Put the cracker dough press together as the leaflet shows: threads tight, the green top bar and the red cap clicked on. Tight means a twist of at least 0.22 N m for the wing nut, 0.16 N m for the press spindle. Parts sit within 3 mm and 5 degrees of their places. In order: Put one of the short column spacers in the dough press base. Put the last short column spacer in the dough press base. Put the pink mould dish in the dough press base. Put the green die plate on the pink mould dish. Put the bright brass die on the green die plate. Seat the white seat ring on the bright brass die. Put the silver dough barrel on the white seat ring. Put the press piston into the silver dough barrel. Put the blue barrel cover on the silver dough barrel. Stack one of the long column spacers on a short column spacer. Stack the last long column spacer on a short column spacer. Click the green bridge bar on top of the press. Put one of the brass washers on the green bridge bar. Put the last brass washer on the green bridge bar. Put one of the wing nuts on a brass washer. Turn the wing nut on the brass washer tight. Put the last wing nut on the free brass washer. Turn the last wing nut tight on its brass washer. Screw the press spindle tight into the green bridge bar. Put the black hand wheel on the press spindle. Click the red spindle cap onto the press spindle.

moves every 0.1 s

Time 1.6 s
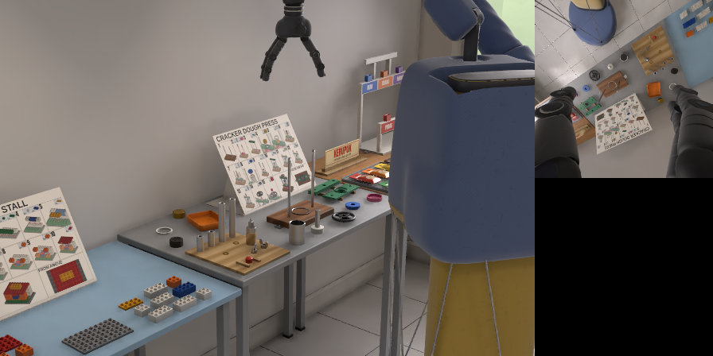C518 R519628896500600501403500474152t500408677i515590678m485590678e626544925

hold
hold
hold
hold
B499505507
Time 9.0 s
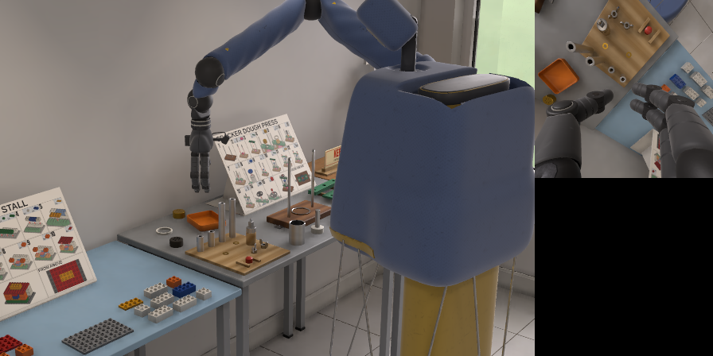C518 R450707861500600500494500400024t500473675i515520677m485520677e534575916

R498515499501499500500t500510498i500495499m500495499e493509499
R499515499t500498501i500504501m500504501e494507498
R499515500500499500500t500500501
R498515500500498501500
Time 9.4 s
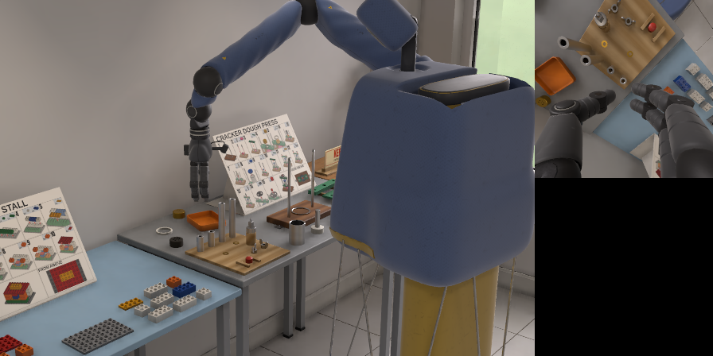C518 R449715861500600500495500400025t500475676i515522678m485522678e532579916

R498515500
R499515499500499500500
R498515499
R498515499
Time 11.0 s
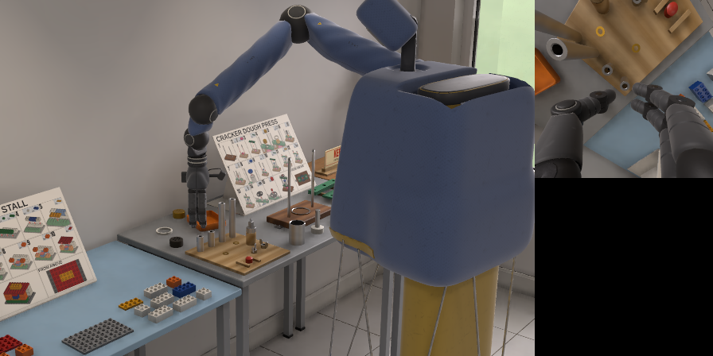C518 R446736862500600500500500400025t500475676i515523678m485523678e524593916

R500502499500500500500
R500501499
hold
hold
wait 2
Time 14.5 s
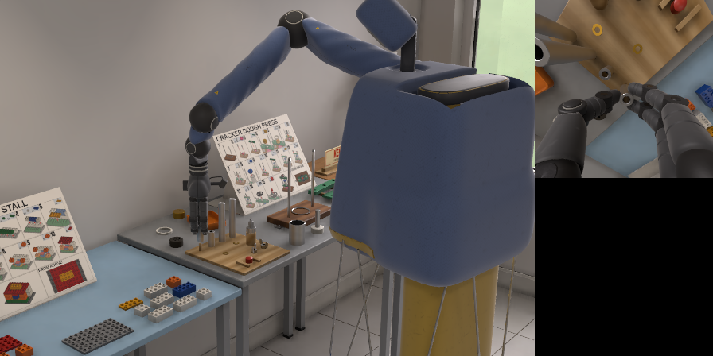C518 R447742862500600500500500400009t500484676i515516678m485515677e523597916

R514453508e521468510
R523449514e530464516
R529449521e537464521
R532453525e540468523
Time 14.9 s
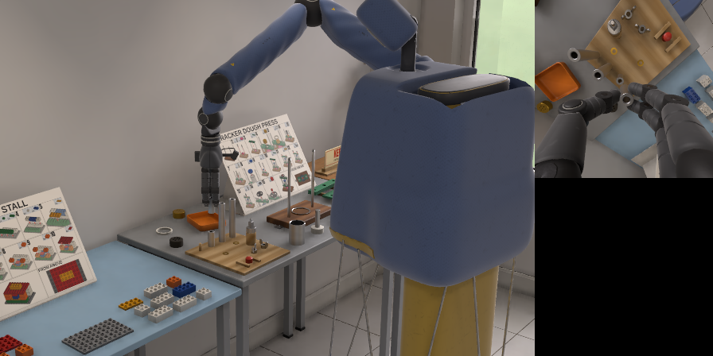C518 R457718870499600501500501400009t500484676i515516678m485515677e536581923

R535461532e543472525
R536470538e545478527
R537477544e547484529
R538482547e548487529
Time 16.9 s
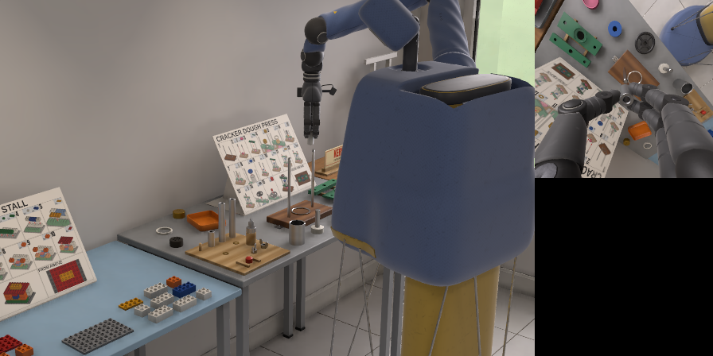C518 R536690955499600500500500400009t500484676i515516678m485515677e640568960

hold
hold
R502500499499500499500
R503501499498500498500
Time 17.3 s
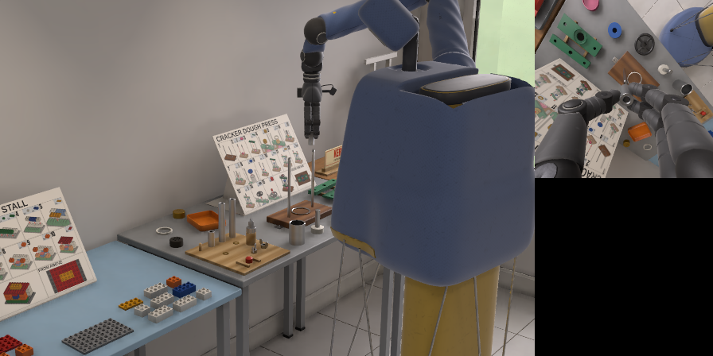C518 R537690955501600499500499400009t500484676i515516678m485515677e640568960

R503502499
R502502499499500499500
R502502499498500498500
R502502498
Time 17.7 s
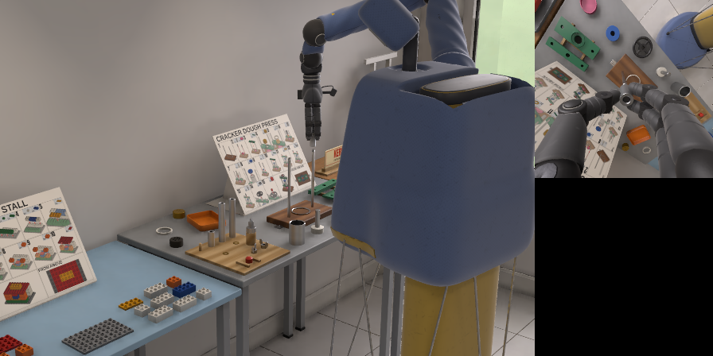C518 R538692955503600497500497400009t500484676i515516678m485515677e639569961

R502503498
R502502498i500490496m500492498
R501502499
R500502499
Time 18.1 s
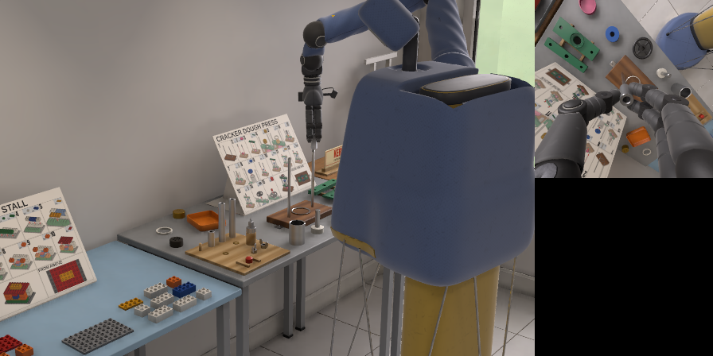C518 R538694955503600496500496400009t500484676i515516678m485515678e639570961

R499503499
R499503498
R500503498
R500502498e500510506
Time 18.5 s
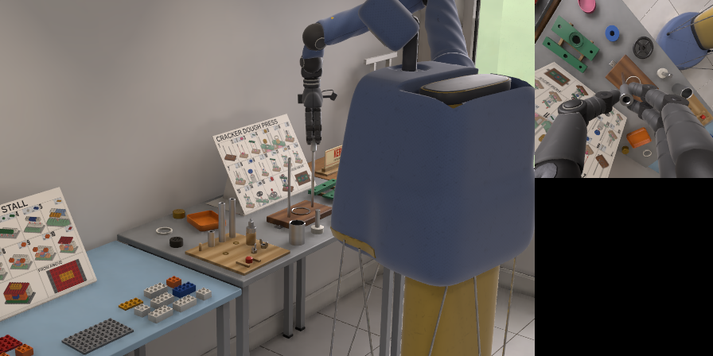C518 R538696955503600497500497400009t500484676i515516678m485515678e638571962

R500501498e501510506
hold
hold
hold
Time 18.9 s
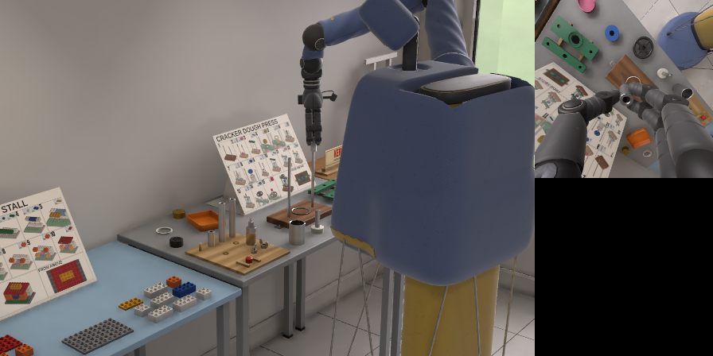C518 R538696955503600496500496400009t500484676i515516678m485515678e638573963

hold
R500509499
R501520499499501501500
R502527498499501505500e516536516
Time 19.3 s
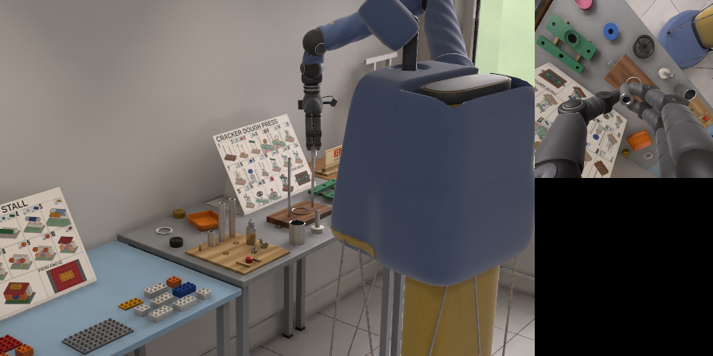C518 R538701955503600496499496400009t500484676i515516678m485515678e638576965

R502529498500500510500e532547519
R504529499500500514500e546553517
R504527498500501517500e557558513
R503527497501501519500e559554506
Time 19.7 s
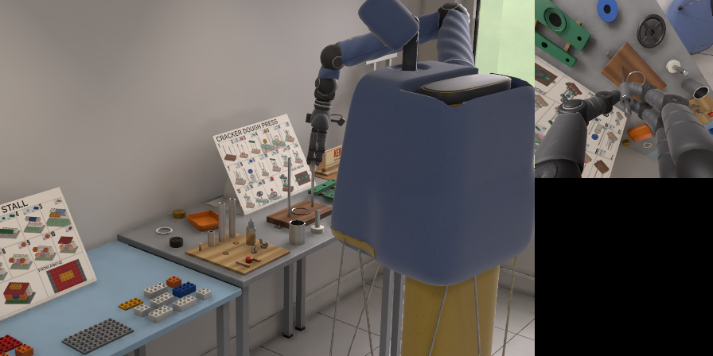C518 R539716955481598496500495400009t500484676i515515677m485516678e655598972

R503527498501501519500
R503528498500501517500
R503531498500501514500i500492498m500491496
R501537498500501509500e523532499
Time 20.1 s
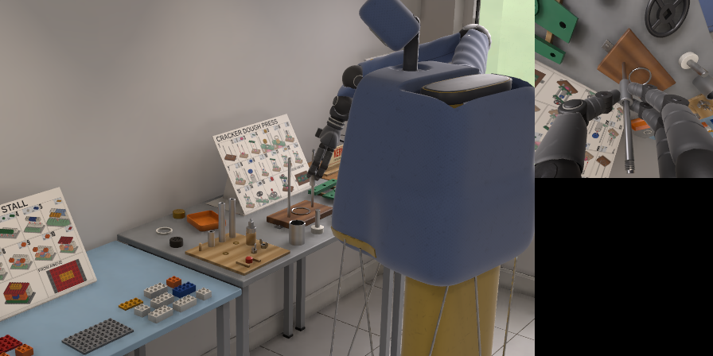C518 R539729955460592496499496400009t500483676i515515677m485516679e675616972

R501542498e507525502
R500540498e499522504
R500534498e500520503
R501522498e503517501
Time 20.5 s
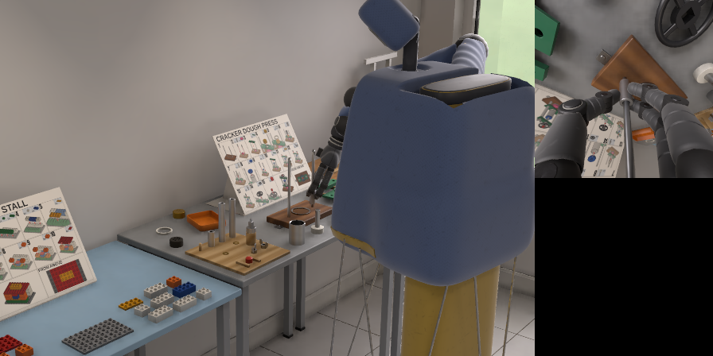C518 R539744955459591496499495400009t500483676i515515677m485516679e674624973

R501512498e505516500
R501504498e505509500
Re503504500
hold
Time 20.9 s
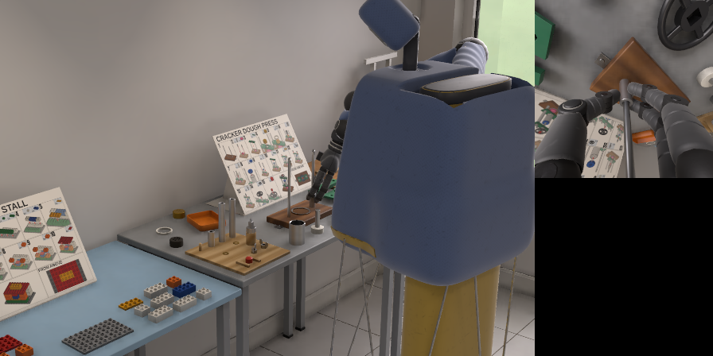C518 R539748955459591496499495400009t500483676i515515677m485516679e674628974

Rm500489495
R500498499
hold
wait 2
R500498499500500500500
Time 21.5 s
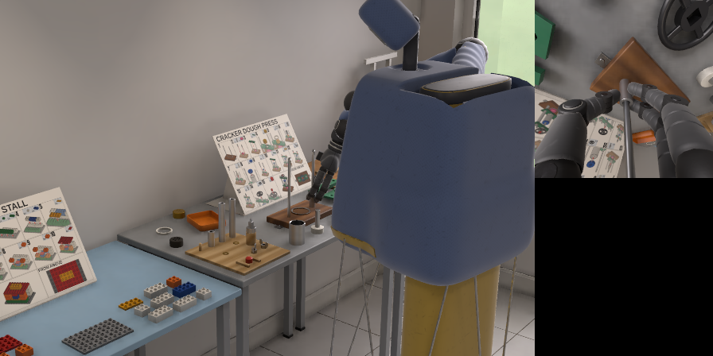C518 R539748955459591496499495400009t500484676i515515677m485516679e674628974

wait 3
Rt500510496i500493498
R500499498t500505498i500497499m500495498
R500500497t500499500i500500501m500501500
Rt500498500i500502500m500502500
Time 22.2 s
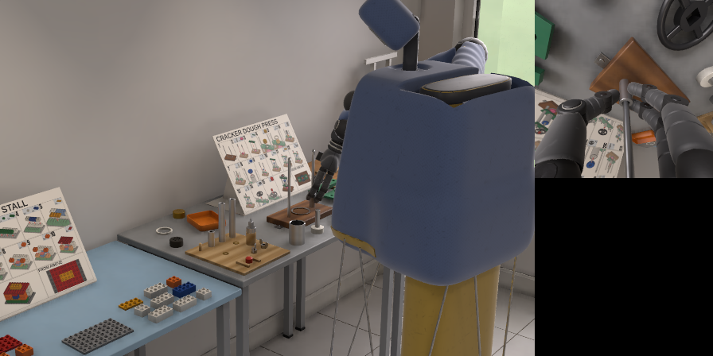C518 R539748955459591496499495400011t500482677i515515677m485517679e673627974

R500499498t500498500i500503500m500503500
Rt500497500i500504500m500504500
R500497499t500492499i500510500m500509499
R504489499t500491499
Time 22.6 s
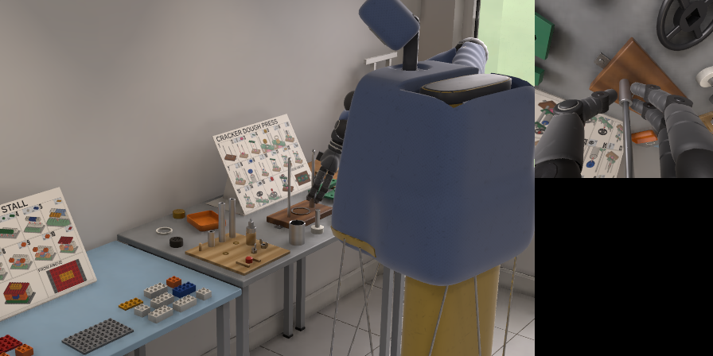C518 R539748955459591496499495400020t500478677i515520678m485522679e674628974

R508480499t500494500i500506500
R511474499m500502500
R512474498t500503500i500498500m500497500
R511481491500501499500t500502500i500498500m500498500
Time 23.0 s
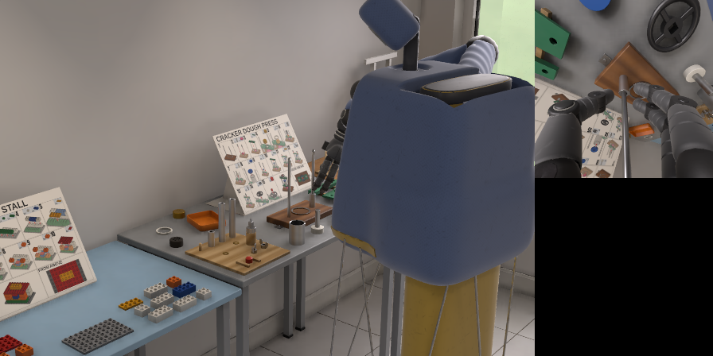C518 R545737954458591496499495400029t500473676i515525678m485526678e682625971

R508489483500502498500t500503500m500497500e505494498
R505492470500503497500t500503499i500498499m500497499e494491501
R500491458500504496500t500499500i500501500m500500501e481489505
R489489451501503495500t500504499i500497499m500497499
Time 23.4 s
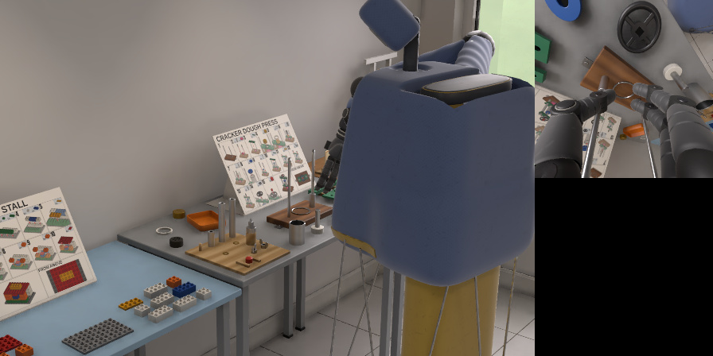C518 R546734940462593499493496400026t500475676i515524677m485524678e678621971

R478488449501502494500t500507498i500494499m500494498e440492516
R470489452500501494500t500510497i500492498m500492497e432499516
R466490457499501495500t500497501i500502501m500502501
R465490460500500495500m500505502
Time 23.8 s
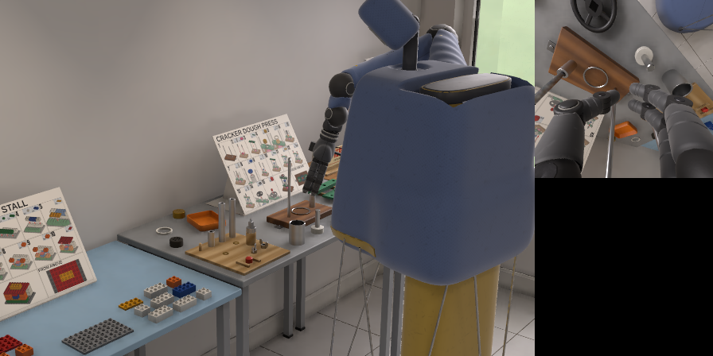C518 R535730922469595500491497400013t500482674i515518676m485518676e648617978

R464489461500500496500e427482500
R462489462500500496500t500497501e428481495
R459489464500499496500e429483491
R454489468500498496500e432484487
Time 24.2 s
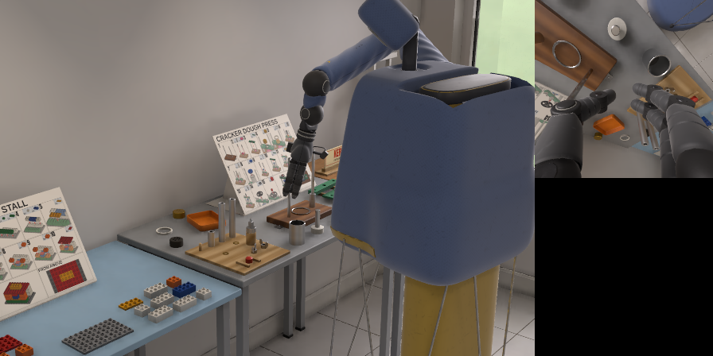C518 R516725904476597500492498400025t500475676i515523678m485523678e613608975

R450489471500497496500e434487483
R447489473500496496500e437490480
R446490475500496496500e440493478
R444489477500495496500e443493476
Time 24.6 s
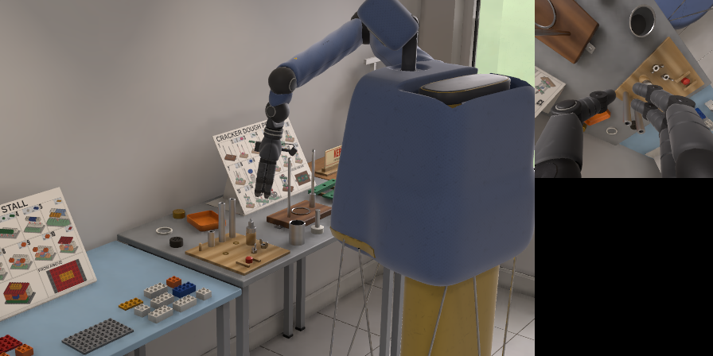C518 R492721893483599498497498400025t500475676i515523678m485523678e583602966

R444490477500495496500e445493473
R445492476501496496500e445496470
R445495477501496497500e447499468
R447500478501495496500e449501466
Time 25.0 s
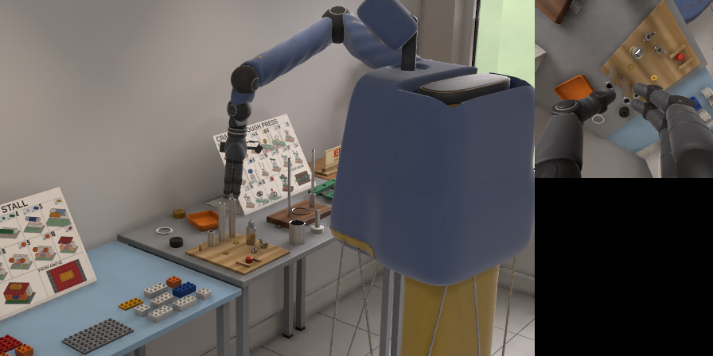C518 R468719883490599498504498400025t500475676i515523678m485523678e558599952

R451509479501495496500e450507465
R460520479502496496500
R476531480502498496500
R491534483501499497500
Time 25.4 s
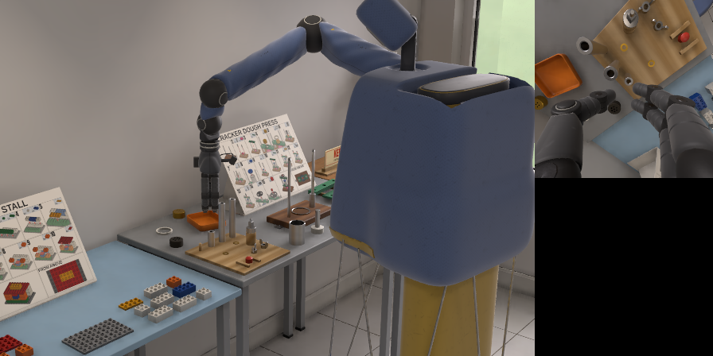C518 R453729874498600499509499400025t500475676i515523678m485523678e537604937

R501528488501500498500
R504517493
R503507497
hold
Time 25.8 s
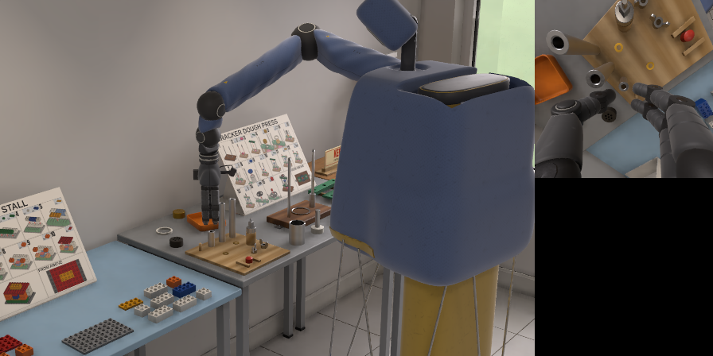C518 R454736872500600500509500400025t500475676i515523678m485523678e533610935

hold
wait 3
R501499499
R501499500
hold
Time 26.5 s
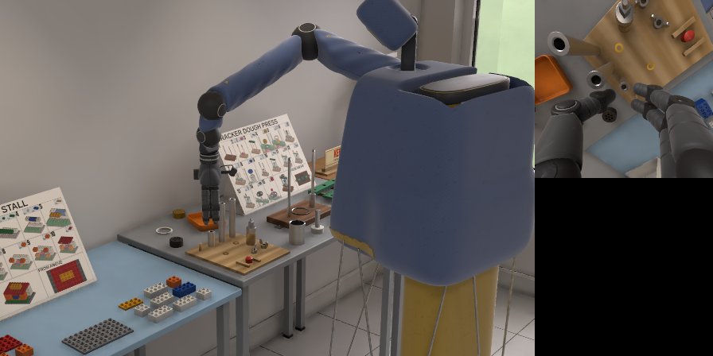C518 R454736872499600500509500400025t500475676i515523678m485523678e534610935

hold
hold
R500510498
R500520498e494514498
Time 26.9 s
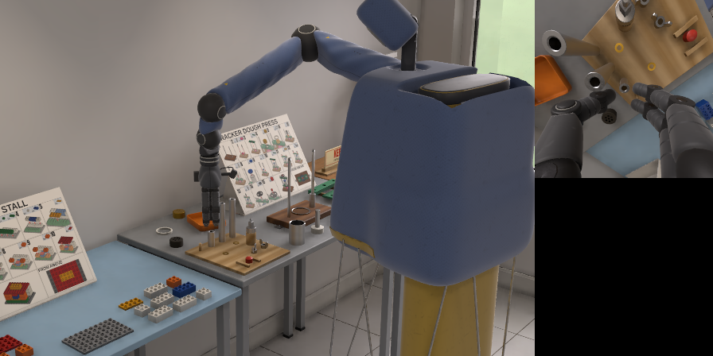C518 R454738872499600500509500400025t500475676i515523678m485523678e533611935

R500525499500500499500e493516497
R500524499
R500521499
R500515498
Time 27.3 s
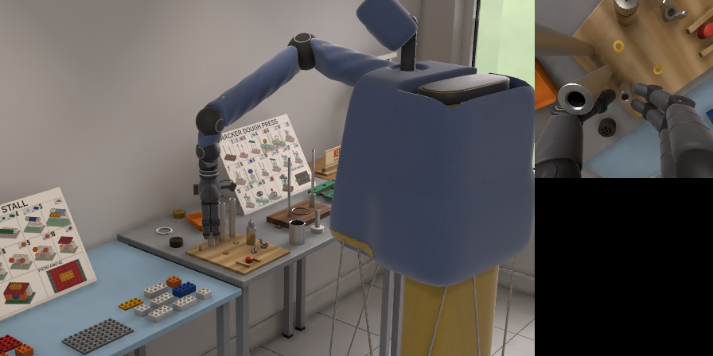C518 R454749872501600500509500400025t500475676i515523678m485523678e531618934

R501508498
R500502499
hold
Rt500504500i500497500m500496500
Ri500496500m500495500
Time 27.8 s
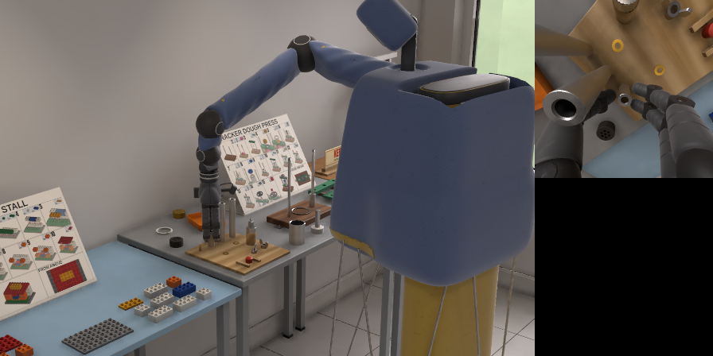C518 R454751872500600500509500400022t500477676i515522678m485522678e530620934

Rt500505500i500496500m500495500
Rt500505500i500496500m500495500
Rt500505500i500496500m500495500
Rt500505500i500496500m500495500
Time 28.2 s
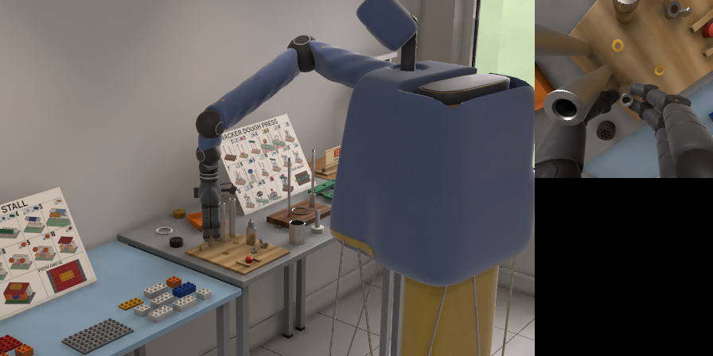C518 R454751872500600500509500400013t500482677i515518678m485517678e530620934

Rt500499500i500496500m500500499
Rt500503499i500499500m500498499
Rt500508497i500496498m500495498
Rt500512495i500494497m500492497
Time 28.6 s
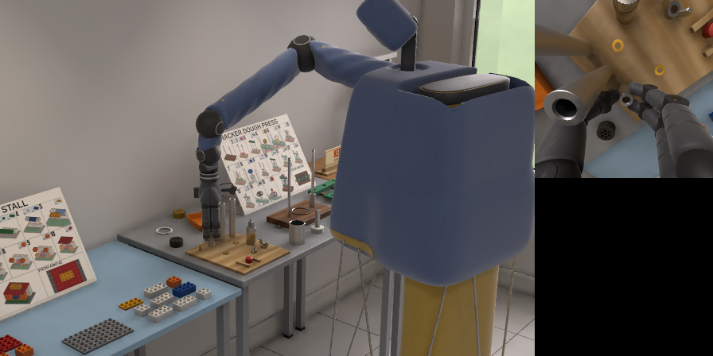C518 R454751872500600500509500400011t500482677i515516678m485516678e530620934

Rt500509497i500495498m500494498
Rt500508497m500494498
hold
hold
Ri500495498
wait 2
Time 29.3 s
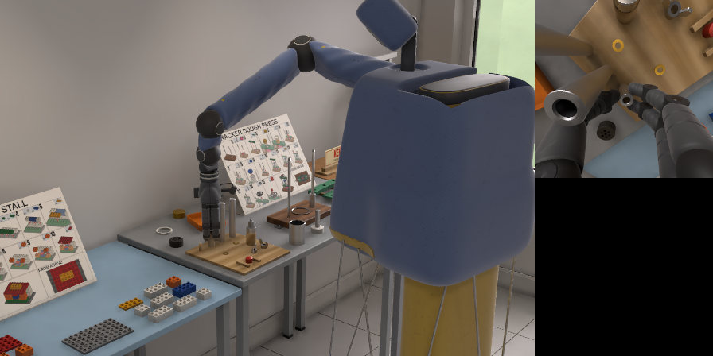C518 R454751872500600500509500400010t500483676i515516678m485515678e530620934

R500489498
R500478499
R499469500
R497465502e505477499
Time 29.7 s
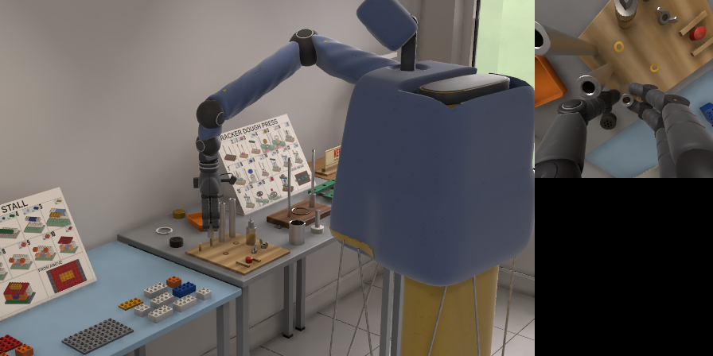C518 R454741872500600500509500400010t500483676i515516678m485515678e532615935

R492460510
R488457517
R492458525
R500461531t500509497i500494498
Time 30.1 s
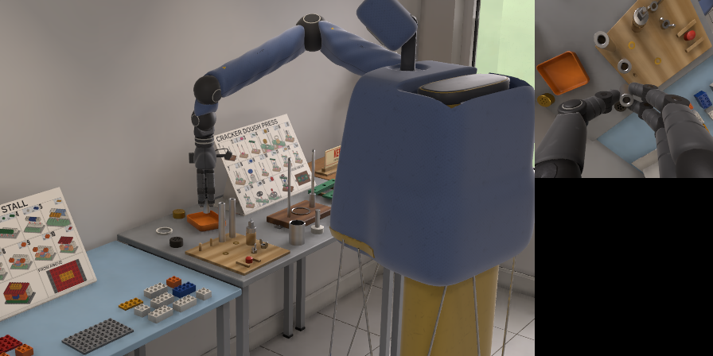C518 R450723881500600500509500400010t500483676i515516678m485515678e537603936

R517466534t500508497i500495498e529477518
R532470534e538478524
R541473533e544483528
R545475531t500509497i500493498m500493498e547485528
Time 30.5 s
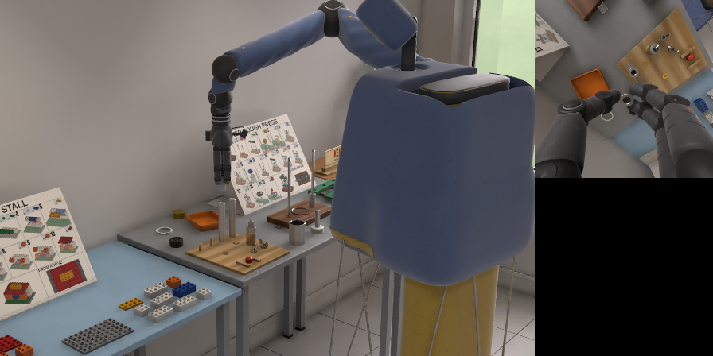C518 R465710897499600500509500400010t500483676i515516677m485515678e553593946

R546476530t500510496m500492497e549485526
R547477529500501499500t500511495i500492497m500491497e550486523
R548478529e551487521
R548478529e552488519
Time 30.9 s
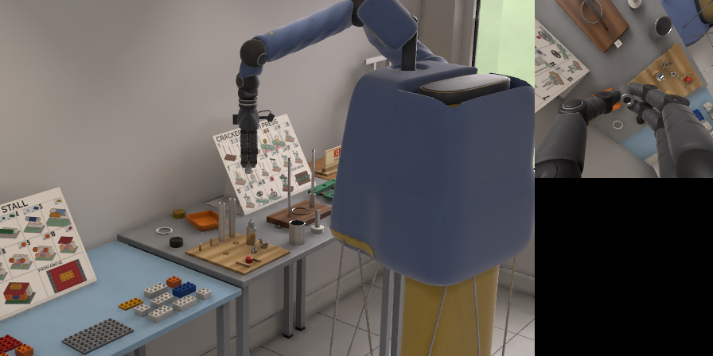C518 R483702909499600500508500400009t500484676i515516678m485515678e577586957

R548477529t500510496i500491497e554489517
R548478528e554488513
R545480527e552477504
R541483524e548478501
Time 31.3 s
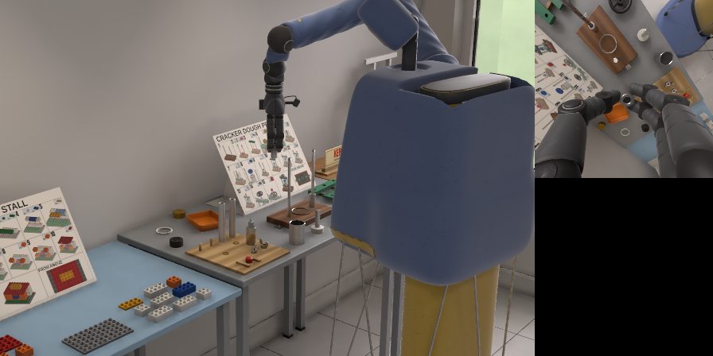C518 R506692924499600500508500400009t500484676i515516678m485515678e602578962

R531487517e537488502
R521492512e524490499
R510496506t500508497i500493498m500492498e511492497
Rt500507498i500494498m500494498
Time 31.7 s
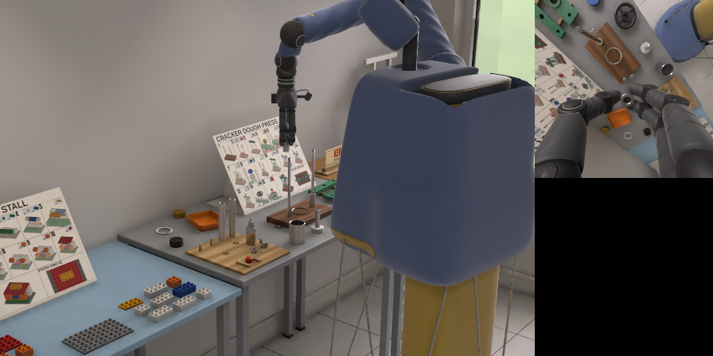C518 R514689929500600500508500400009t500484676i515516678m485515678e614573962

R500499498500500499500
hold
hold
R502500499499500500500
